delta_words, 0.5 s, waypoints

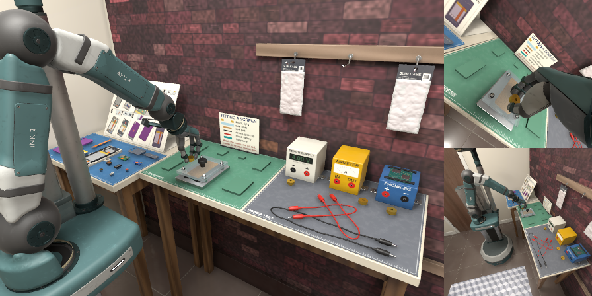R -128 436 877, 0 100 0, 55 0 83, 19, tips 15 30 124, 24 63 125, 6 64 125. Base. Camera 533, -2 42 91, 100 4 0

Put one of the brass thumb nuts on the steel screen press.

R right 0 tipaway 0 close 15t500509497i499496499m500495498 B470500500
